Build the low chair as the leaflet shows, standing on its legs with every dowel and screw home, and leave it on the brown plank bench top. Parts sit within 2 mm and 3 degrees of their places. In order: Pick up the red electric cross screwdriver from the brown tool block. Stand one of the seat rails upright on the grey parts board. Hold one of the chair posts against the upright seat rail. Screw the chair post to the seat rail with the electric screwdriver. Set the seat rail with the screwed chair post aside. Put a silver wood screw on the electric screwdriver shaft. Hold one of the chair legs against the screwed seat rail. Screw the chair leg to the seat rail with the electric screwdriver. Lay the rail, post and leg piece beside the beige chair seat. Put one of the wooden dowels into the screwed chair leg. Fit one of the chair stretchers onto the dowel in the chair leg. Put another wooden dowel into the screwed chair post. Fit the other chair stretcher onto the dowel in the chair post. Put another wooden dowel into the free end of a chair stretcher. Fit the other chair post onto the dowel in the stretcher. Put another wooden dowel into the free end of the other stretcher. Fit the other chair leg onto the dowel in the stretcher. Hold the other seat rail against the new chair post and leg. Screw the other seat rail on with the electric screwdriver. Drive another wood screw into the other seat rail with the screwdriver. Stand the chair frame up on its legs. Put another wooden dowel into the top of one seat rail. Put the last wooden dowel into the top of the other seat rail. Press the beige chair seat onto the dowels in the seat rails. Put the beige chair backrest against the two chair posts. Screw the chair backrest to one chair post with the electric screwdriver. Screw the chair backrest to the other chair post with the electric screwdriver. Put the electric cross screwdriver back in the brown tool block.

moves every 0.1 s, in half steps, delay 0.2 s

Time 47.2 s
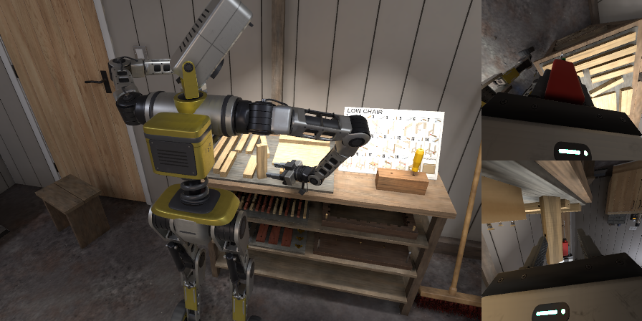C532 R525689534418530548456520413059e585610473 L442645592501600499576500565042e375584563

R521498538488442451500e488476572
R523502545492444450500e480482579
R523506555496444448500e471488587
R521512563499448445500e460492596
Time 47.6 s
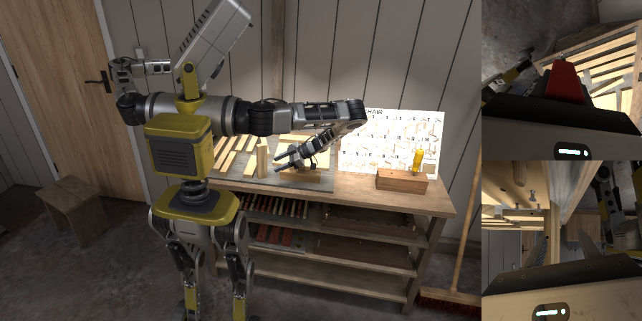C532 R530688541421561506506518402059e583604489 L442645592501600499576500565042e375584563

R518518574505452443500e449486600
R516520582511454442500e440486596
R512524593518460443500e432488589
R508528602524466448500e429500581
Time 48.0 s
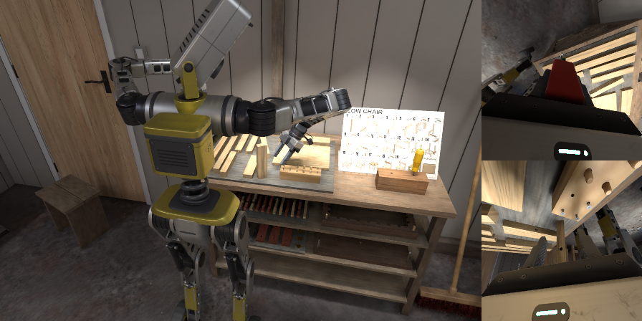C532 R535692558461590482552505415059e572602510 L442645592501600499576500565042e375585563

R505528602525476456500e434516565
R504522593525486466500
R503512569521494481500
R503504544512498492500
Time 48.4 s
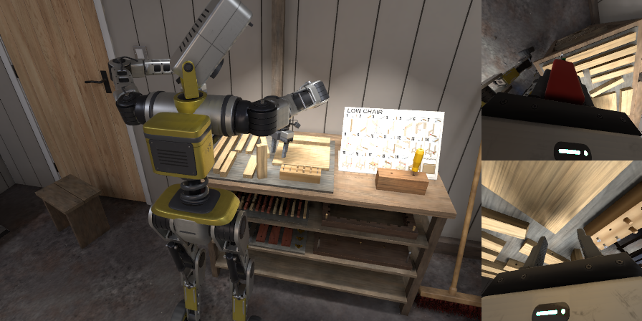C532 R536697578493600493567499426059e558604525 L442646592501600499576500565042e375585563

R502502520
hold
R500500500
hold
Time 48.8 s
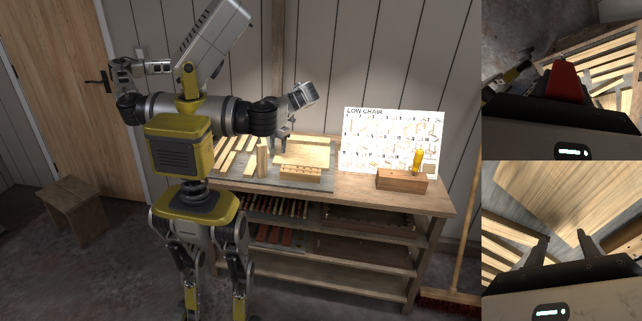C532 R537697586500600500568500427059e555605527 L442645592501600499576500565042e375585563

hold
B500500507
B500500520
R497500500 B500500535
L497498500 B500500548
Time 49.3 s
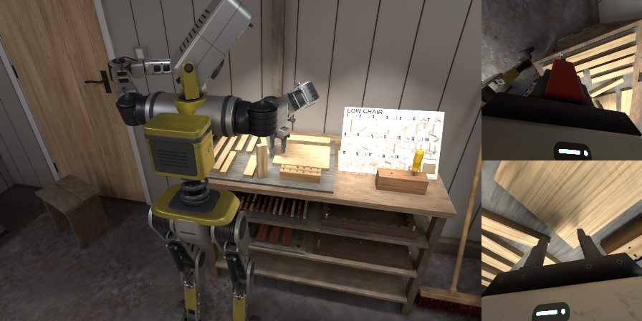C532 R535697587500600500569500428059e553605529 L440645591501600499575500567042e373585561

R497500500 B500500558
L498498499 B500500565
L498498499 B500500570
R500500500 B500500572
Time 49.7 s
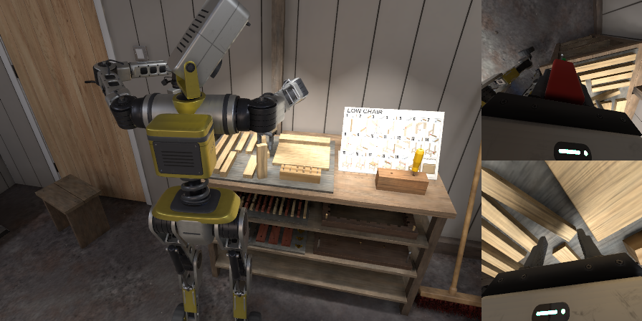C532 R515697598500600500580500440059e541605545 L421645588502600499563500577042e358585545

B500500570
B500500566
B500500559
B500500549
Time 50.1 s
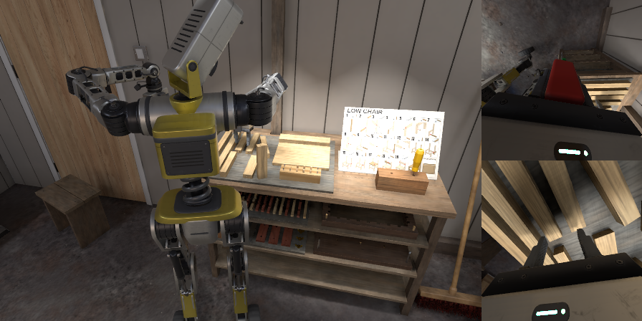C532 R486698608500600500591500458059e522605562 L396645577502600499545500589042e344585523

B500500536
R503500500 B500500523
hold
R503500500 L503496503
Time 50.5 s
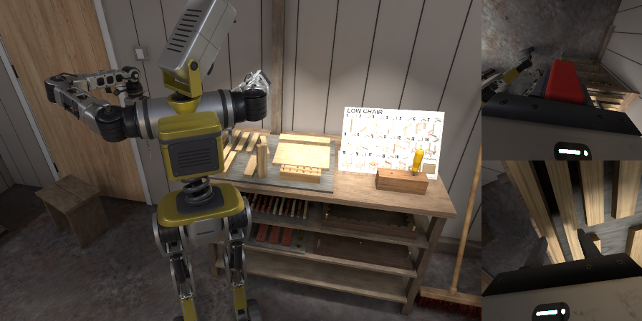C532 R466698611500600500596500471059e511605570 L381645568502600500532500595042e338585509

hold
hold
hold
R493500499500498500500
